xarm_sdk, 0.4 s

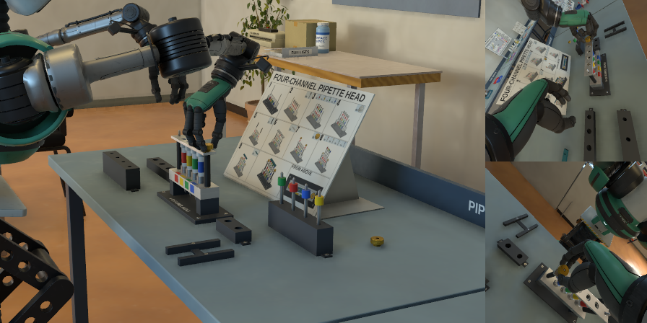R 466 -83 165, 1 0 -100, -98 -20 -1, 17, tips 15 30 124, 24 62 125, 6 63 124, -10 41 64, -21 39 58. L 490 219 217, 0 -1 -100, -49 87 -1, 33, tips 15 -23 125, 23 -71 125, 6 -71 126, -10 -40 66, -21 -39 60. Base. Camera -206 -1621 548, 43 87 -24, 90 -44 0
right.set_servo_cartesian([466.2, -82.6, 165.0, -179.6, 0.1, -78.3])
right.set_gripper_position(154)
right.move_thumb(14.7, 30.0, 123.9)
right.move_index(24.3, 62.1, 125.3)
right.move_middle(6.3, 62.7, 124.4)
right.move_ring(-10.1, 40.5, 64.3)
right.move_little(-21.1, 38.8, 58.3)
left.set_servo_cartesian([490.4, 219.2, 216.6, -179.6, -0.4, -150.5])
left.set_gripper_position(296)
left.move_thumb(14.9, -22.7, 124.7)
left.move_index(23.3, -70.9, 125.4)
left.move_middle(6.0, -71.5, 125.9)
left.move_ring(-9.6, -39.9, 65.7)
left.move_little(-21.1, -39.4, 59.7)
base.move(0.0, 0.0, 0.0)

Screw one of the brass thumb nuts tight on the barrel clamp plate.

right.set_servo_cartesian([465.7, -82.2, 166.5, -180.2, 0.6, -132.7])
right.set_gripper_position(13)
right.move_thumb(19.7, 65.0, 107.4)
right.move_index(20.8, 42.9, 118.1)
right.move_middle(5.3, 44.4, 116.2)
right.move_ring(-10.0, 40.4, 60.1)
right.move_little(-20.0, 39.8, 54.1)
left.set_servo_cartesian([490.2, 218.9, 216.8, -179.6, -0.3, -150.5])
left.set_gripper_position(299)
left.move_thumb(15.0, -22.6, 124.7)
left.move_middle(5.9, -71.4, 125.8)
left.move_ring(-9.6, -39.8, 65.6)
left.move_little(-20.9, -39.4, 59.9)
base.move(0.2, 0.0, 0.0)
